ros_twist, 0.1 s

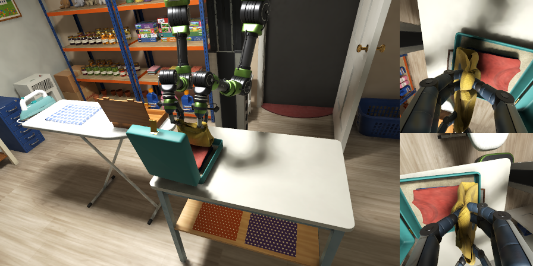R 550 -58 192, -19 12 -97, -98 0 19, 2, tips 0 -11 146, 12 9 146, -12 8 147. L 550 73 191, -19 -12 -97, 97 11 -20, 3, tips 0 10 144, 12 -11 146, -12 -10 147. Base. Camera 1419 519 846, -72 -38 -58, -39 91 -12

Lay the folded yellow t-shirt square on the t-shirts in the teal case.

right_twist: {linear: {x: 0.062, y: 0.005, z: -0.036}, angular: {x: -0.03, y: 0.06, z: 0.00}}
right_gripper: {position: 0.000}
right_thumb: {thumb_x: 0.000, thumb_y: 0.000, thumb_z: 0.000}
right_index: {index_x: 0.000, index_y: 0.000, index_z: 0.000}
right_middle: {middle_x: 0.000, middle_y: 0.000, middle_z: 0.000}
left_twist: {linear: {x: 0.061, y: 0.006, z: -0.036}, angular: {x: 0.02, y: 0.08, z: 0.00}}
left_gripper: {position: 0.000}
left_thumb: {thumb_x: 0.000, thumb_y: 0.000, thumb_z: 0.000}
left_index: {index_x: 0.000, index_y: 0.000, index_z: 0.000}
left_middle: {middle_x: 0.000, middle_y: 0.000, middle_z: 0.000}
cmd_vel: {linear: {x: 0.000, y: 0.000}, angular: {z: 0.00}}
